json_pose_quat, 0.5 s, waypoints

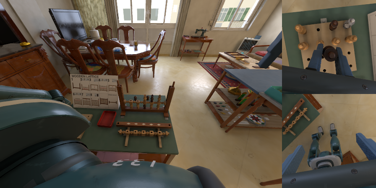R 393 -138 590, 0 0 -100, 0 -100 0, 110. L 165 690 151, -7 42 -90, 99 14 -1, 25. Base. Head 31 41. Camera 102 43 663, 65 39 -65, 52 -86 0
{"right": {"position": [0.393, -0.138, 0.590], "rotation": [0.000, 1.000, 0.000, 0.000], "gripper": 0.110}, "left": {"position": [0.165, 0.690, 0.151], "rotation": [0.168, -0.639, -0.737, -0.141], "gripper": 0.025}, "base": [0.000, 0.000, 0.000], "head": [0.541, 0.707]}

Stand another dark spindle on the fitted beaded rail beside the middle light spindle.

{"left": {"position": [0.300, 0.541, 0.162], "rotation": [0.142, -0.763, -0.608, -0.166], "gripper": 0.015}}
